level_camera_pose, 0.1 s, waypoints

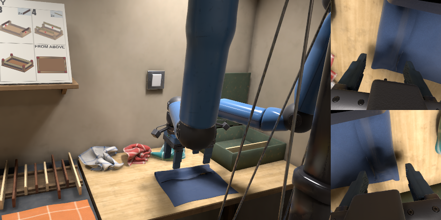R 171 473 1058, -4 100 8, -42 -9 90, 72. L 50 472 1001, -4 100 8, 42 9 -90, 72. Base. Camera 549, 1 26 97, 100 -5 0
R543618515496600508458491590072 L513618500496600508542509410072 B500500500

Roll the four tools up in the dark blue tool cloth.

R542624515 L513624501496600508542509410072
